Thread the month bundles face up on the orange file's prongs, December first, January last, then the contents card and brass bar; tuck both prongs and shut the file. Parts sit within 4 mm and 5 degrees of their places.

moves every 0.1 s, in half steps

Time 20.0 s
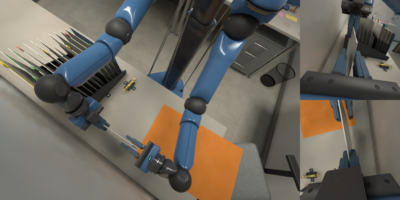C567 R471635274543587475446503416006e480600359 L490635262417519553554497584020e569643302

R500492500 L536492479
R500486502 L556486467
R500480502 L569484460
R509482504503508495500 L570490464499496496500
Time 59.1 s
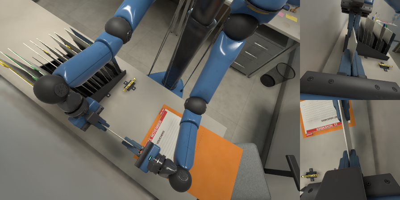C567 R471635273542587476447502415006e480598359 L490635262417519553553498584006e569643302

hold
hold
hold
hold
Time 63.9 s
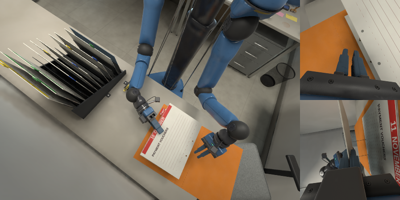C567 R532665273562512422489599507006e510663398 L578673249462584462457521588013e597670337

R507506496
R502512500
R500522500
R500532500500500502500
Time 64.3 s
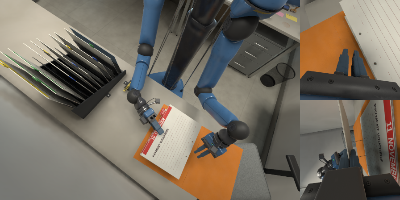C567 R533669273562512422489599507006e511663397 L578673249462584462458521588013e597670337

R500542502503500503500
R502550502503500503500
R502546500503500503500
R500534500
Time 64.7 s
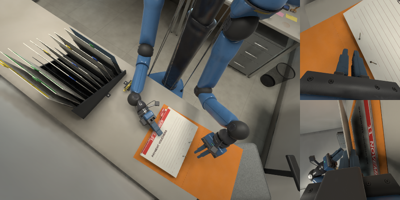C567 R533679273561516423486599509006e511663397 L578673249462584462457521588013e597670337

R500518500500500502500
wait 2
R500498502
R500500502500500500516
hold
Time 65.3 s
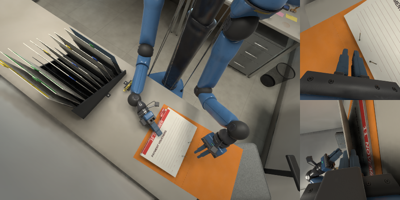C567 R533681273561516423485598509006e511663397 L578673249462584462458521588013e597670337

hold
hold
hold
hold
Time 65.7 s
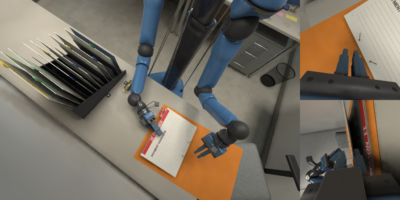C567 R533681273561516423485598509022e511663397 L578673249462584462458521588013e597670337

R500500500500498502500 L498498500500500502500
R500506500507498513500 L486496503503502503500
R497512503514500524500 L473492508503506505500
R488508509515500527500 L458488512504510509500
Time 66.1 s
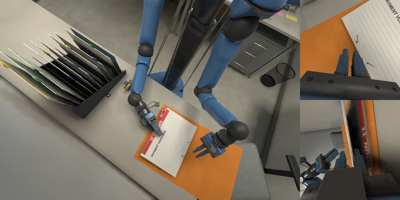C567 R533682273560526424476596514022e511662396 L575672250459584464459518589013e597669336

R473504516514500524500 L447484512505512511500
R442500532507500513500 L437480512505512513500
R418498544501500506500 L429478514506514515500
R421490541497496507500 L422476516506516517500
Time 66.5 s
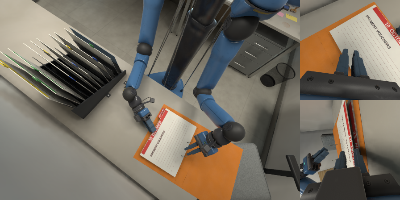C567 R521682279556537426465592520022e508664400 L562668253448581472466511593013e595668334

R439480530494492512500 L418474517508518519500
R455468520489488517500 L413472516508518519500
R468460511488484521500 L410472512509520521500
R478452503487482525500 L407470513509520521500
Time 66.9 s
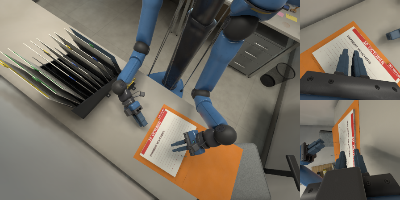C567 R510676285558540428453588510022e504664401 L542662257434574485479501598013e590666329

R485446499486482528500 L403466514509520521500
R491444496486480530500 L399464515509520522500
R494438493488480529500 L399464515509520522500
R498432490488480529500 L397462515509522522500
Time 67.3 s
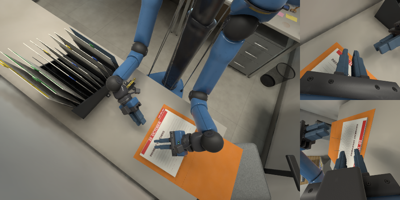C567 R508664284558546433434575494022e501660395 L520655260422563502495491599013e584663323

R499428488488478527500 L397460515509522522500
R499424488488478527500 L394460514511520522500
R497420488488478529500 L394460514511520522500
R491416490488478527500 L395458518510522524500
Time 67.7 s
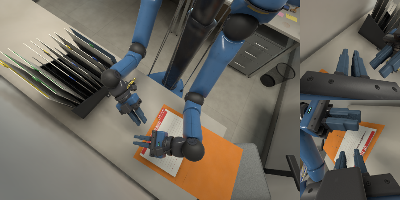C567 R507647281558553438422557476022e498652385 L497646264415549520513483598013e575657316

R486414491488476527500 L398458519510520524500
R480412492488476527500 L398460519509520522500
R472410492487476525500 L399460523507520523500
R459412493485476524500 L400460529507518523500
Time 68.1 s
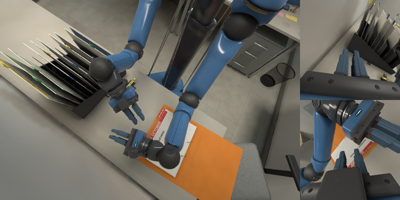C567 R503628280557560443418538457022e493640373 L474637269413532537532480593013e564649311

R448412496483474522500 L403464533507516521500
R439416502482474521500 L408466537506516519500
R431420505480476519500 L411470541506514519500
R427430513479476515500 L415474542506512519500
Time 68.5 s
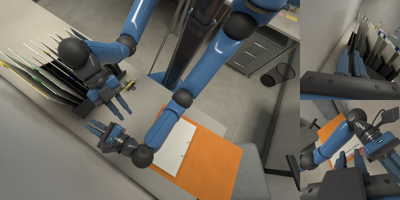C567 R490610280558561446424517438022e483624367 L454630278415516550546480586013e552640310

R426440517478478511500 L421478541506510515500
R427452523476480510500 L431482538503508512500
R434462525477482507500 L439486537502506510500
R446470523481486504500 L448494534501504506500
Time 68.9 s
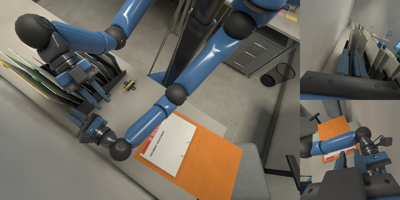C567 R474599285562557445434499425022e472615369 L438626287417506556554482582013e542632311

R457478520484490504500 L459500528
R478488511490494502500 L479500515
R495496503 L495500503
R502500500
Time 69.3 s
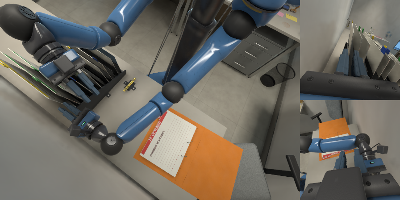C567 R468596287564554444438492422022e468614371 L432626291418505556555483582013e539630312

hold
hold
hold
L482500512
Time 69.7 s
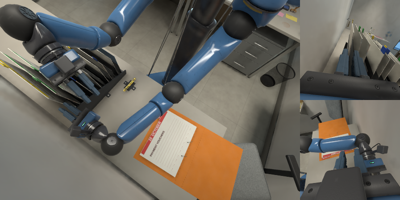C567 R468596287563554444438492422022e468614371 L432626291418505556555483582013e539630312

L463502525
L447502537
L441502540
L448502534
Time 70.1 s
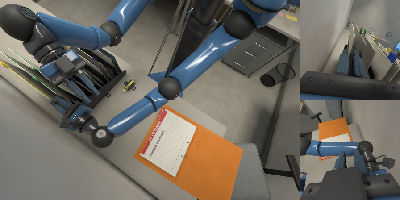C567 R468596287563554444438492422022e468614371 L422627298418505557555483582013e533625315

L461502525
L479500515
hold
hold
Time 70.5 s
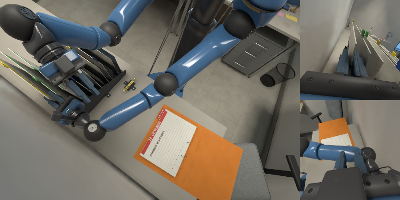C567 R468596287563554444438492422022e468614371 L416627302418505556555483582013e529621316

L502500498500500500487
hold
hold
hold
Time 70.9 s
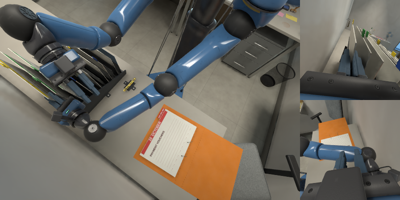C567 R468596287563554444438492422022e468614371 L417627301418505557555482582007e529620316

hold
hold
L500496500
L500480498
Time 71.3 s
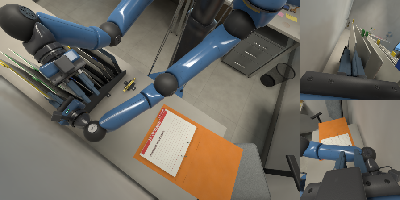C567 R468596287563554444438492422022e468614371 L417627301418506557555482582006e529620316

L497460497
L497434495
L497420495
L499436494
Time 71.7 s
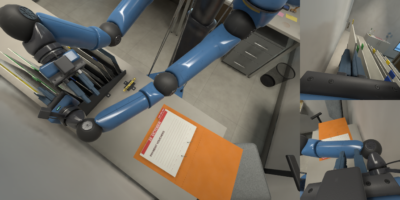C567 R468596287563554444438492422022e468614371 L416613300418506556555483582006e528617315

L500462498
L500484500
hold
hold
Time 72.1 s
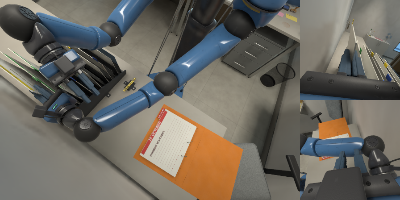C567 R468596287563554444438492422022e468614371 L416610300418506556555483582006e528616314

L526498486
L553498469500500502500
L576498454
L588498445
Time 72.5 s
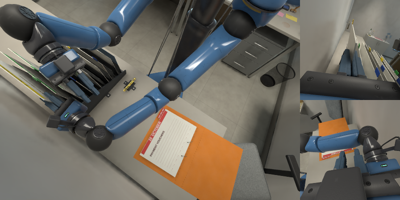C567 R468596287563554444438492422022e468614371 L428610292417506556555483582006e533622312

L591500442502500502500
L591500442
L591498442
L591498442
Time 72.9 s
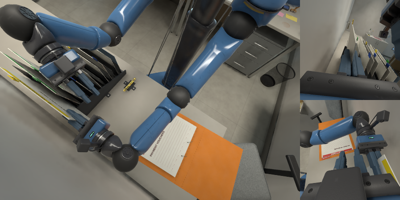C567 R468596287563554444438492422022e468614371 L448610278417505556555482582006e544628305

L593498442
R502500500 L593498442
R500504490505500505500 L591498442
R495508477510498508500 L591498442
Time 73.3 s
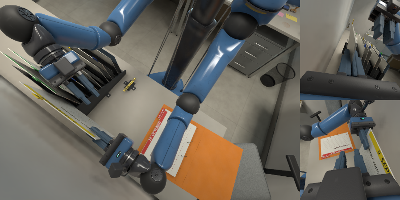C567 R468597286562557446438493422022e468613370 L468611265417505556555482582006e554630299

R491514469513496513500 L591498442
R490520467514496517500 L588506445498500500500
R491528471517496521500 L570538464493498497500
R493538477521496522500 L550574484487496495500
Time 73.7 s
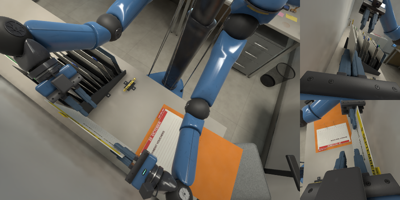C567 R466602279556570456442496419022e470600365 L485617255417509555554485583006e564629293

R493552487524494523500 L533594509482498494500
R493564495524494523500 L522590526481500496500
R494574499521496522500 L514566536484502500500
R497572503519496518500 L510542537486502503500
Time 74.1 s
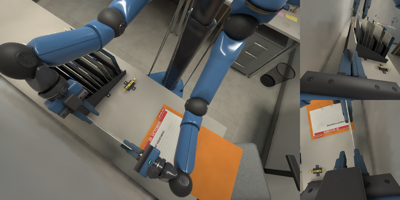C567 R464617278545585472446502416022e474591361 L489634260417518553553495585006e568640300

R498546502510498510500 L505518523
R498514502503500503500 L502504508
hold
hold
